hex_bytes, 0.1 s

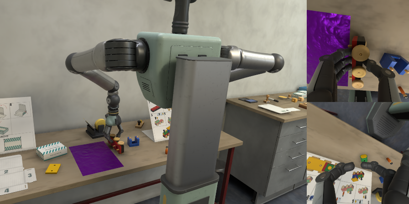R 329 519 1348, -18 98 5, -47 -4 -88, 13, tips 0 -17 129, 23 103 129, 0 14 131, -23 103 129. L -191 614 1291, 5 100 -7, 84 0 54, 22, tips 0 20 144, 23 -21 146, 0 -20 146, -23 -20 146. Base. Camera 669, 2 28 96, 100 -7 0

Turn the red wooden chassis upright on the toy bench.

800800800800800800E62800800800800800800800800800800800800800800800800800800F2B8007EB8018008257FB8008247FC8008247FC800800800
